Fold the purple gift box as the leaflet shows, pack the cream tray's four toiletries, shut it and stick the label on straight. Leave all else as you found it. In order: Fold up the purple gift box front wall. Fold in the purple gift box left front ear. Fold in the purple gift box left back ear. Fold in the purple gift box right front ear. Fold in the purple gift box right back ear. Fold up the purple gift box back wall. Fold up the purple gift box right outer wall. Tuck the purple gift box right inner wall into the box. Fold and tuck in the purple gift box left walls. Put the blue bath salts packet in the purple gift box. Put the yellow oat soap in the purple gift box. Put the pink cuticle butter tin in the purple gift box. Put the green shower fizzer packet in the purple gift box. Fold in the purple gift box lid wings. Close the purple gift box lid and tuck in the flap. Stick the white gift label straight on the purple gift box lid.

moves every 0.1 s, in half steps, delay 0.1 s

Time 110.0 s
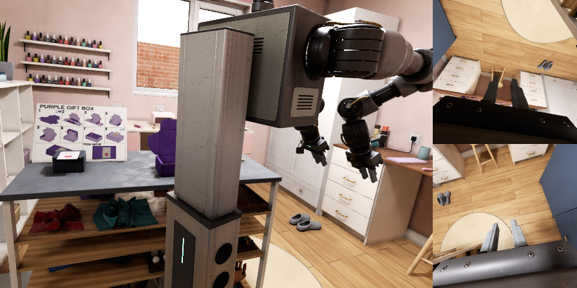C513 R649573470554582519533499406026e658479449 L621574511555580522464499593026e568493555

B500500443
B501500447
B500500450
R469484521 L470494519 B500500456
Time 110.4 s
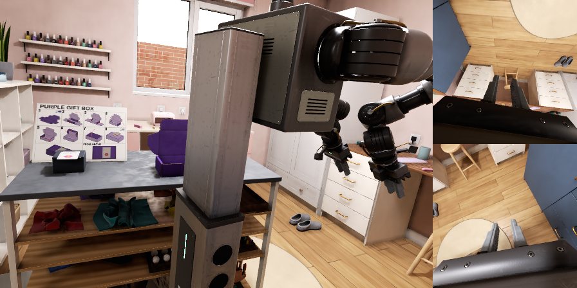C513 R658577445555583510517500401026e655478430 L636576491556582513481497598026e586492547

R457476527 L460488524 B499500463
B499501468
B500500473
R511510500501500504500 L516510497 B501500478
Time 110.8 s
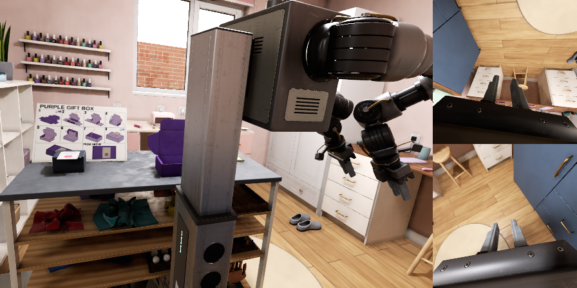C513 R650572435558581503507498400026e650477423 L634573482559580506491499600026e597491542

R518516491 B500500483
L519510488 B500500489
R508508496
B505500499
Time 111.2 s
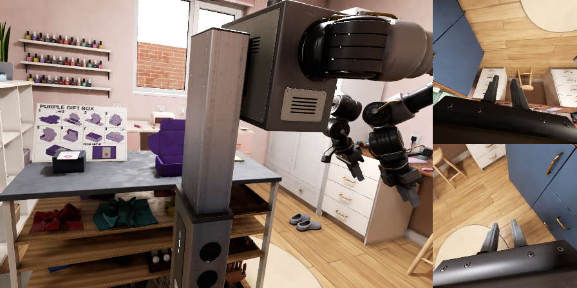C513 R654575425556583501502500400026e650477413 L640574473558581504496498600026e603491536

B513500500
B522501501
R495502513 L502506513 B532501500
B542500497
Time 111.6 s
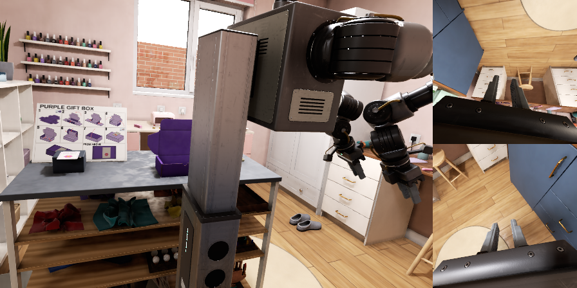C513 R659572433558582501503499400026e658477419 L644573481560580503495499600026e611491540

B550500496
B557500499
B562500500
B567500498
